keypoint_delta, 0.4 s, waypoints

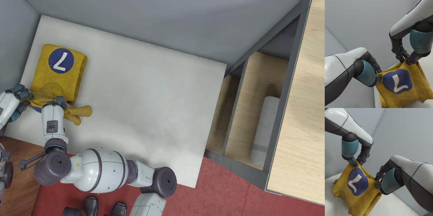R -356 1055 74, -7 94 33, -3 -33 94, 1, tips 25 48 152, 33 70 154, 6 70 153. L -470 1053 111, 16 94 30, -31 34 -89, 3, tips 18 -49 152, 28 -71 154, 5 -73 155. Base. Camera 2134, 0 100 8, 100 0 0

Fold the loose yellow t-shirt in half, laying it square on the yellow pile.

R500500500500498504500501496t500530487i497479491m500490495 L500500500501498504498501496t508470486i501521491m501512494
